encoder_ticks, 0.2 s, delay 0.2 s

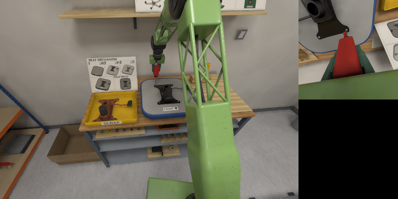R joints -16 37 93 -1 38 4, 908 245 1015, 20 4 -98, -22 97 0, 41. Torso joints 609. Base. Camera 21 203 1535, 72 8 -69, 11 -99 0
1862,2470,3106,2034,2486,2097,41,609,0,0,2048

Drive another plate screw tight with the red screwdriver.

1863,2477,3106,2035,2483,2096,32,608,0,0,2048
